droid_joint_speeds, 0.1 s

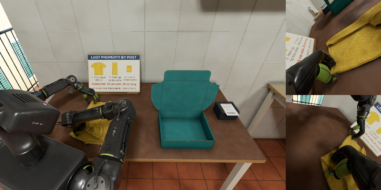R joints 100 -10 -103 103 60 -68 88, 330 198 819, -3 -2 -100, 81 59 -4, 29, tips 15 25 125, 21 69 125, 4 69 125, -12 69 122, -28 71 109. L joints 80 46 -79 59 113 -67 -57, 600 298 817, 1 -1 -100, -46 89 -1, 27, tips 14 -26 125, 21 -68 125, 4 -68 125, -13 -69 122, -28 -70 109. Torso joints 293. Base. Camera -100 -420 1572, 74 31 -60, 38 -92 -1

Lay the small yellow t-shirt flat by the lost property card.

[0.00, 0.00, 0.00, -0.01, 0.00, 0.00, 0.00, 0.70, 0.000, 0.000, 0.000, 0.000, 0.000, 0.000, 0.000, 0.000, 0.000, 0.000, 0.000, 0.000, 0.000, 0.000, 0.000, -0.01, -0.01, 0.00, -0.03, 0.00, 0.01, -0.02, 0.72, 0.000, 0.000, 0.000, 0.000, 0.000, 0.000, 0.000, 0.000, 0.000, 0.000, 0.000, 0.000, 0.000, 0.000, 0.000, 0.000, 0.000, 0.000, 0.00]
